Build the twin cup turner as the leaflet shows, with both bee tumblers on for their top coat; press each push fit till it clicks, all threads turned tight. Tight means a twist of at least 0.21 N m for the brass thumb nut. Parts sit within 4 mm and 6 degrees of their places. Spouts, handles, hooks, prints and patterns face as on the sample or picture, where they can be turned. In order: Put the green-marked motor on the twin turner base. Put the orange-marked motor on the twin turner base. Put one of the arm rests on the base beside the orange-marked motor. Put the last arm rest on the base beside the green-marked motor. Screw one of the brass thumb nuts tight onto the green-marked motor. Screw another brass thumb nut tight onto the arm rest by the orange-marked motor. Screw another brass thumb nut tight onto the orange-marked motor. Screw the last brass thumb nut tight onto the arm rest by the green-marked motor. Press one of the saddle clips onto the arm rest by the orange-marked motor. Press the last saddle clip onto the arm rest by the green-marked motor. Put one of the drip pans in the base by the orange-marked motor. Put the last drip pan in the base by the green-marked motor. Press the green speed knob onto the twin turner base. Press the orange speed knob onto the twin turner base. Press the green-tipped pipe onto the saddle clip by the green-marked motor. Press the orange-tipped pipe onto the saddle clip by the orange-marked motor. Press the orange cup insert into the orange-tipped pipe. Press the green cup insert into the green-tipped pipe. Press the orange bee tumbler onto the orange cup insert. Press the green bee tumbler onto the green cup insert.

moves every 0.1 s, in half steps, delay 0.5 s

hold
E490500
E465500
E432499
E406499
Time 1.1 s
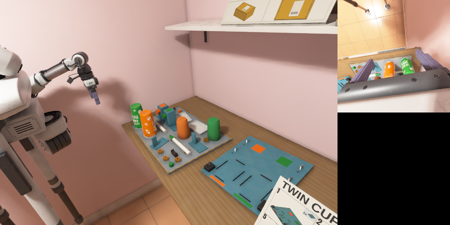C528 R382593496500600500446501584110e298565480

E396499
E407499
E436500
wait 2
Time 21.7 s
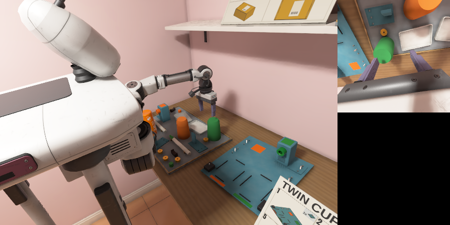C528 R533631489501600500444501583083e444577465

R405504589501504501500e477514496
R405506589501504501500e487514499
R405506589e497514503
R406506588501502501500e507510504
R415510580
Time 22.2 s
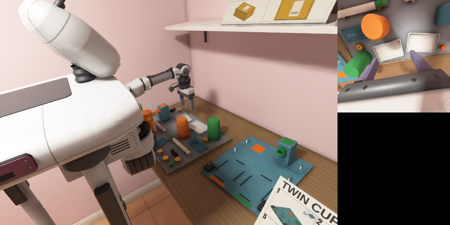C528 R507630513501600499447501585083e431580462

R429510568
R446512551
R464510535
R483508519
hold
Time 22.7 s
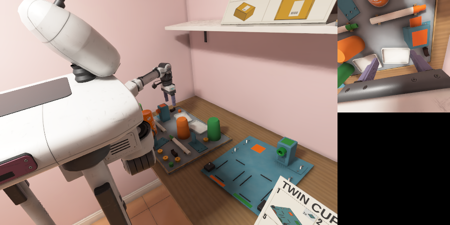C528 R481632537501600500450501587083e429583463

R501500501
hold
R500502500
R503520500500502500500
R504540498
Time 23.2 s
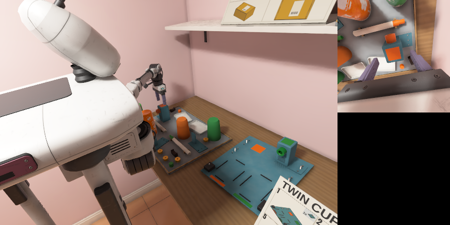C528 R468635549501600500450501587083e434587465

R504552498e495516503
R501550499499500501500e497520503
R501538499e499520504
R501528499e497514503
R500516500e499508501
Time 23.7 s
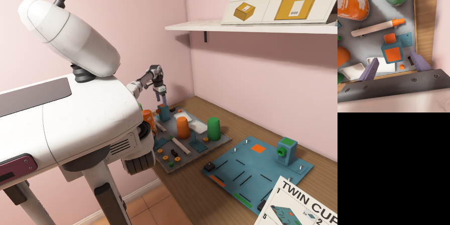C528 R468637549501600500451500587083e434588465

Re499500499
R500500500
R500500500500500500460
R500500500500500500460
R500500500500500500460
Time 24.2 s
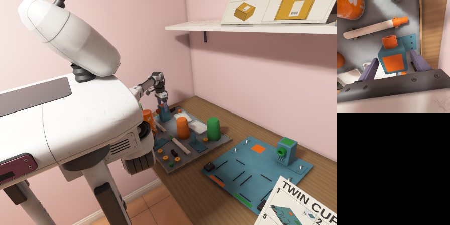C528 R469648549500600499451500587083e433593466

hold
R500500500500500500460
R500500500500500500460
R500500500500500500490
R500500500500500500490
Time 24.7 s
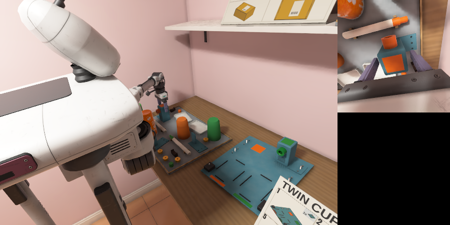C528 R469648549500600500451500587076e433593466

R500500500500500500490
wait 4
R514482494
R530464484
R561454471
R583454458
R603458450e521472500
R610464446e528472501
R614472441499498499500e536476502
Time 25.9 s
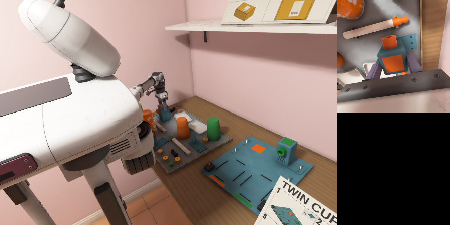C528 R470648548500600499451501587058e433592465

R614474441499496499500
R614476441500494500500
R614476438500494500500
R613478437500494500500e561484504
R613480437500494500500e567482500
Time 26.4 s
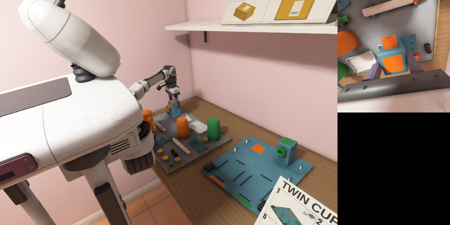C528 R492637537500600500451500587058e437586466

R611482436500494500500e565486496
R609482431500494500500e569488495
R606484426e569488492
R603486420500498500500e566492489
R599490416501498499500e566494489
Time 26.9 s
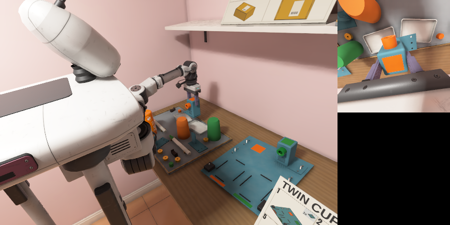C528 R523631521500600499447501585058e451582467

R593492411e563494486
R587496403e559496485
R581500398e557496484
R573504394e556496483
R567510391e553496480
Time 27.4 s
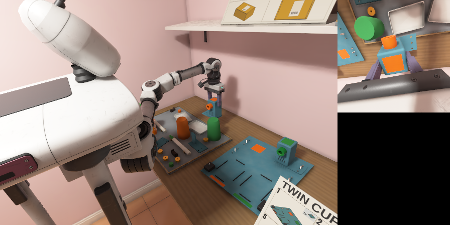C528 R552627501499600499443500582058e469579465

R562516389e553502480
R557522390e553510480
R550532402e547510480
R539540420e542514483
R524540446e526518491
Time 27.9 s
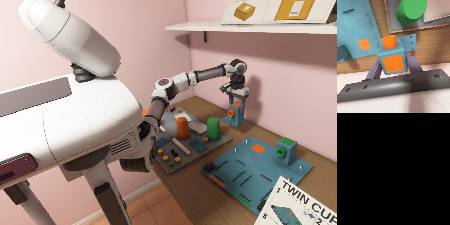C528 R575628475500600500443500582058e485578461

R511536472e514516496
R504520490
R500504497
hold
hold
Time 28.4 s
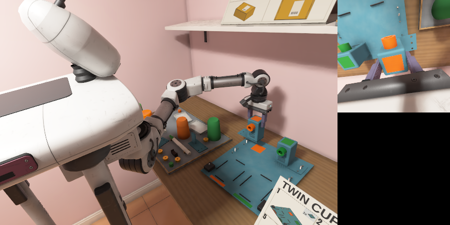C528 R589635448500600500443500582058e499580456

R500498500
R500502500499500501500
R501506501
R501506501
R500504500
R499504499
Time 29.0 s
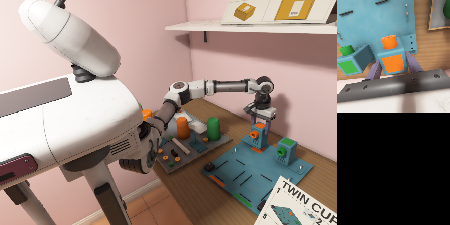C528 R591641444500600500443500582058e500583456

R500506500
R500506500
R500506500
R500506500
R500508500
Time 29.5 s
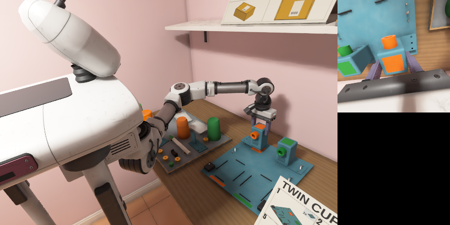C528 R591643444499600499443500582058e501584456

R499508499
R499506499
R500504500
R500506500
R500506500
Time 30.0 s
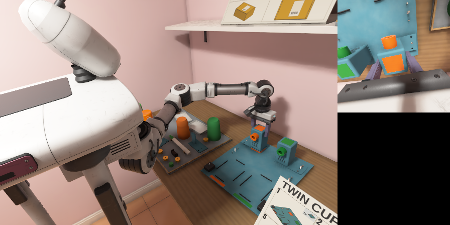C528 R591645444499600499443500582058e501585456

R499504499
hold
hold
R500504500
hold
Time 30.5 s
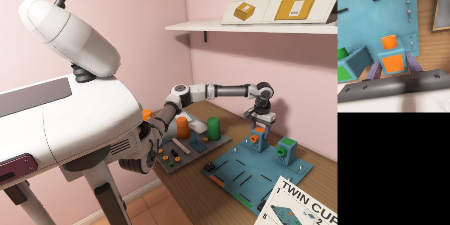C528 R591648444499600499443500582058e501587456

R500502500
R500500500
R499500499499500501526
hold
hold
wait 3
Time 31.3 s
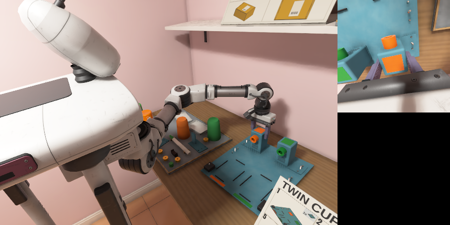C528 R591648444499600499443500582058e501587456

hold
hold
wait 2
R500478500
R500452500e497470495
R497434500501496499500
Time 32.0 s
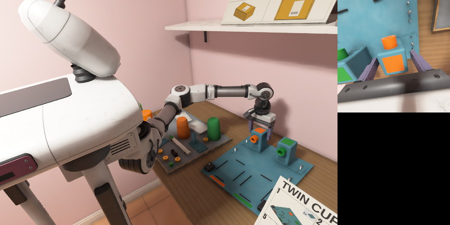C528 R591648444499600499443500582084e501587456

R492432500500492500500
R476456503500488500500
R457484510500480500493
R430502518500466500500e431480527
R411504525500452500477
R403504531500446500500
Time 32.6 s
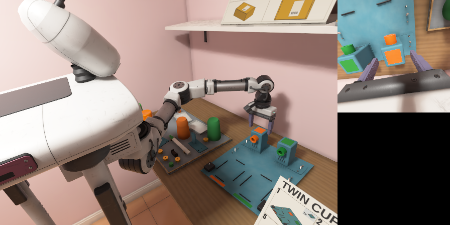C528 R590638444499600499441500581084e501582455

R403502531500444500461
R403502534500444500500e402480514
R403500534499444501462e401482508
R403502534499444501500e404510511
R403506534500444500500e403516507
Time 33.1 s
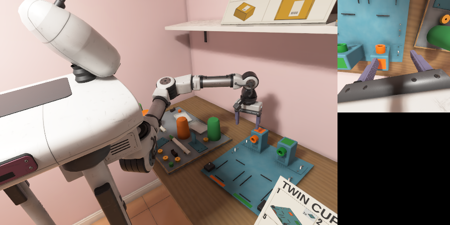C528 R574634448500600500420500560084e486576460

R404510535500446500500
R404512535500446500500
R407518535499444501500
R410524535499446501500e417494479
R417526530501456501500
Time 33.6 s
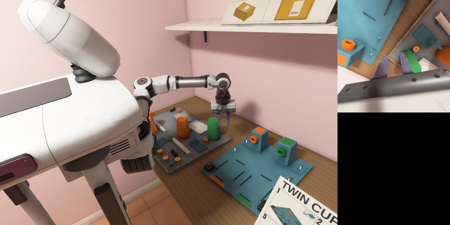C528 R548635458500600500401500511030e459574465

R426526525501468501500
R446528522500482500500
R465526515
R483514507
hold
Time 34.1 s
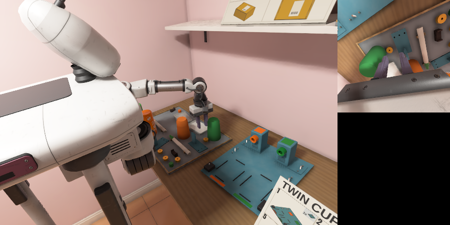C528 R523640467500600500407500462030e434575462

hold
R500500500
R500504500500498500500
R500520500
R501538501
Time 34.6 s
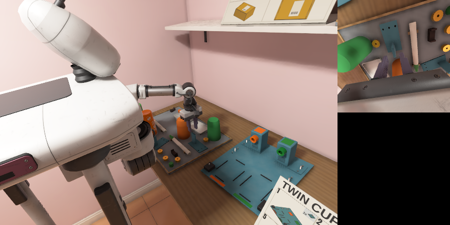C528 R512645471501600500412501452030e422577458

R501546501499500501500e506518508
R500544503e505516507
R499536501e503516505
R500528500e502512504
R501514499
hold
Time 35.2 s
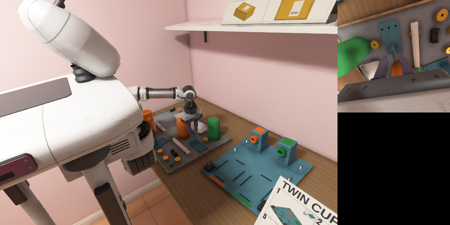C528 R512650471500600500413500451030e422579459

hold
R500500500500500500470
hold
hold
hold
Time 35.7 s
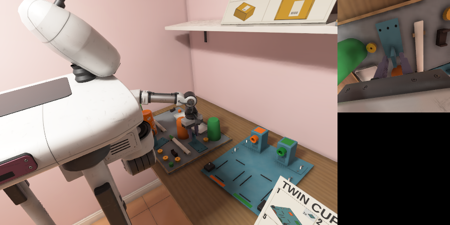C528 R512658472500600500413500451030e423582460

hold
hold
hold
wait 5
R503478497500504500500
R509454492500514500500
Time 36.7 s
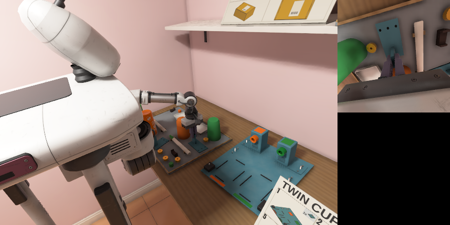C528 R512658472500600500413500451008e423582460

R522442485500532500500
R533444478500550500500
R538452475499562499500e529488507
R540462474499566499500e535492509
R541470469500568500500e538498512
R542474468500568500500e540500512
R544476469500568500500e543504512
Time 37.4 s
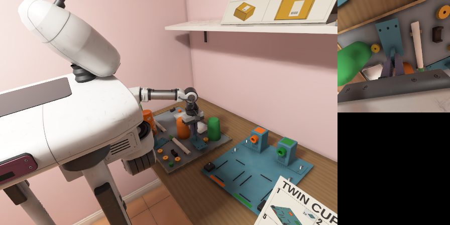C528 R514650470500600500408500462007e425580460

R544480469500568500500e546504512
R545482468499568499500
R545484468499566499500
R546486469500566500500
R546488469500568500500e553504507
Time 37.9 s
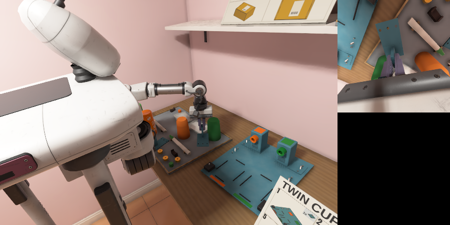C528 R525641462500600500402500522007e434578463

R548492468500568500500e554504505
R546494466500568500500e555508504
R546496466500568500500e554510503
R548498468500566500500e555512501
R548500468500566500500e557514500
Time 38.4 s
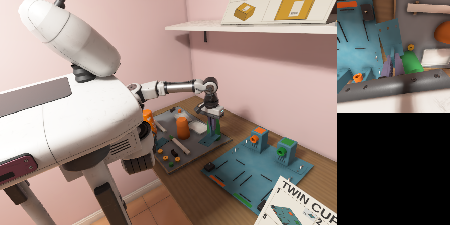C528 R537636454500600500434500575007e447581466

R546504469500568500500e555516498
R546510469499568499500e555514495
R545516471499568499500
R544520472500568500500
R544526472500566500500
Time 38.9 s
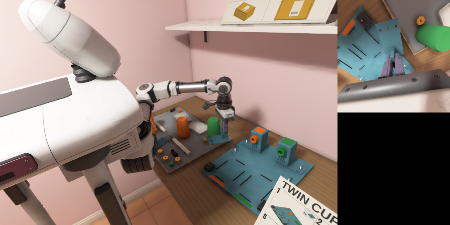C528 R550635445500600500491500600007e462583467

R544534472500560500500e549520490
R540542474501552499500
R529542480501536499500
R516536491500518500500
R508520497
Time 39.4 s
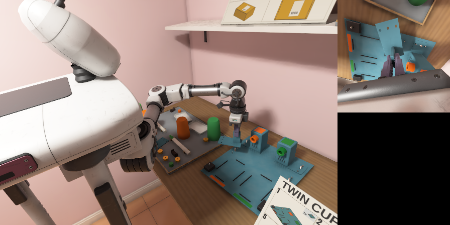C528 R562639437500600499552501585007e476588466

hold
hold
hold
R497500500
R497504500501502501500
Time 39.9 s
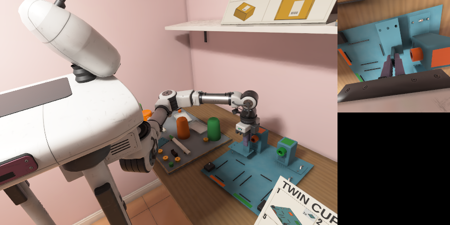C528 R571649431500600499581500558007e486595464

R500506500
R501504499
R500504500
R499506499
R500506500
R500508500
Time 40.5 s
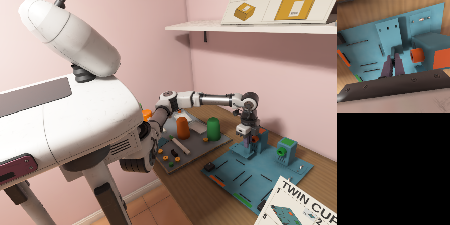C528 R571651431500600500582500558007e486596464

R500508500
R499508501
R499508501
R500508500
R500506500e500498500
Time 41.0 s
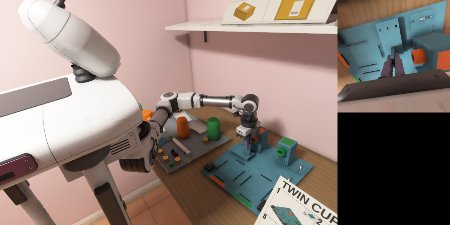C528 R571653431499600500582500557007e487597464

R500506500e500498500
R499506499e500500500
R499506499e496502502
R500504500e500500500
hold
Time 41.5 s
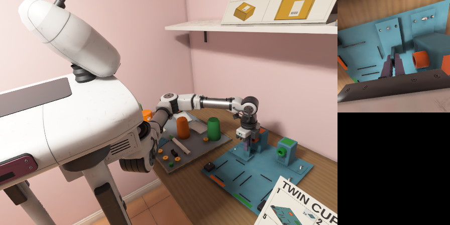C528 R571656431499600500582501557007e487598464

hold
R500502500500500500523
hold
hold
hold
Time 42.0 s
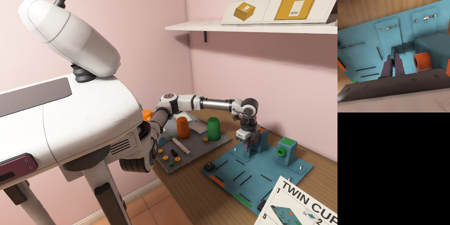C528 R571658431500600500582500557007e487598464

hold
hold
hold
hold
R499476501
R495450503
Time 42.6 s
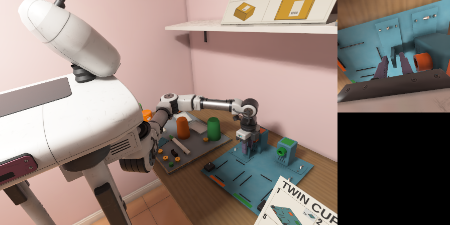C528 R571658431500600500582500557030e487598464

R488430508500498500500
R477424517500496500500e475460504
R459434525499488501500e458462508
R438452533496478504500e441474512
R419470540493466507500e423484514
R402484544494456510500e407490514
R395492543495450512500e400494510
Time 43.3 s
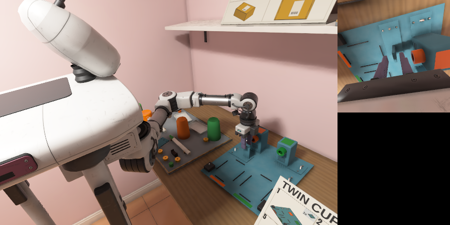C528 R570649431500600500582500558030e485595464

R393498539494448513500e400496504
R392502537495448514500e401494497
R392506537495448514500e400496492
R390506536497448516500e403498486
R390506536498448517500e402484477
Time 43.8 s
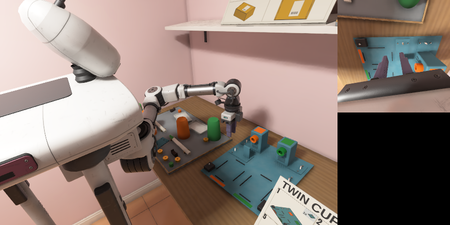C528 R552637441496600496565506576030e467588468

R390506536498450517500e407456466
R392506537500450518500e414452461
R392506537501450520500e423468461
R393508539501450520500e428480460
R393508539501452520500e434484460
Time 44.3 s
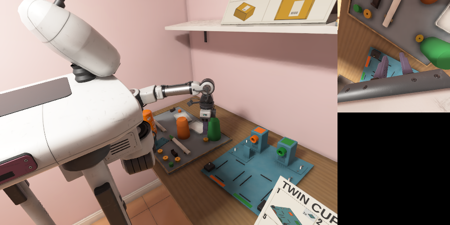C528 R523637451488598488521515597030e440587466

R393508539503452521500e440484460
R393508539504452522500e447484461
R395510540504456522500e454484462
R403510540504466517500e461488465
R416510535503478511500
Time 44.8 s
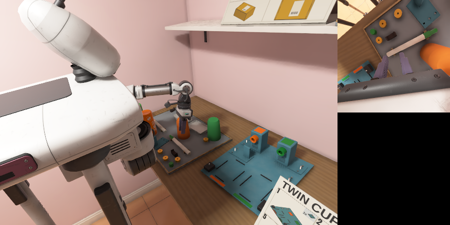C528 R494639461479596480472514595030e417579456

R436512523502488507500
R457514515
R479508508
R493502505501500501500
hold
